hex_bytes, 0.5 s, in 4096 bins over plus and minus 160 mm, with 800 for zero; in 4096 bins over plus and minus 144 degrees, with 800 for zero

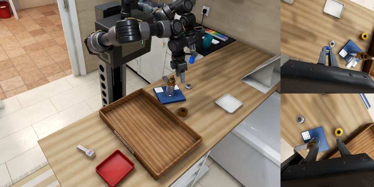R 258 676 894, 24 97 -5, 22 -11 -97, 59. L 374 656 1129, 32 90 -29, -69 0 -73, 9. Base. Camera 1728, 3 67 74, 100 -5 0

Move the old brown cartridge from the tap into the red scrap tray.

7575087897E387F922768800800800800800800FFF800800800
